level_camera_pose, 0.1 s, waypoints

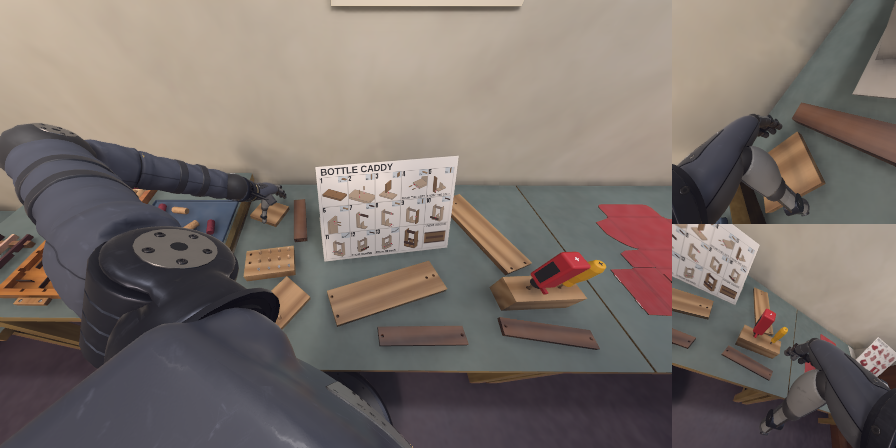R 547 331 13, 0 100 0, 20 0 98, 96, tips 15 -12 123, 21 106 124, 4 106 125, -13 107 122, -28 104 102. L -226 598 564, -1 100 6, -39 5 -92, 96, tips 15 16 121, 21 -110 121, 4 -111 123, -12 -111 119, -28 -108 99. Base. Head 40 51. Camera 647, 0 77 63, 100 0 0
R637583253500600500520500598096t500500500i500500500m500500500r500500500l500500500 L444649391499600506461505408096t500500500i500500500m500500500r500500500l500500500 B500500500 E500500

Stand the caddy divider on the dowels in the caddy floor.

R637583253500600501520499598096 L443651391i500500501m500499500r500499500 E495501
